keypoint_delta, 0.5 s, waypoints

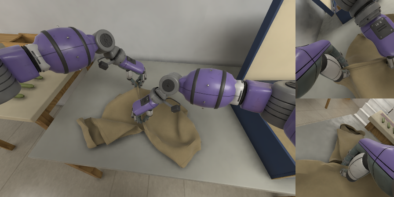R -21 478 276, 0 100 0, -99 0 -15, 0, tips 16 42 122, 20 57 124, 4 58 124, -12 56 122. L -50 390 410, 0 100 0, -99 0 -15, 0, tips 16 -42 123, 22 -57 125, 4 -56 125, -13 -51 122. Base. Head 0 50. Camera 517, 0 77 64, 100 0 0

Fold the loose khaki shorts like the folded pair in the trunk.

R499467496496501499505501500t500505498i501496499m500499500r499500499 L501493501t500490497i499509497m500503499r500500500 B500500500 E500500
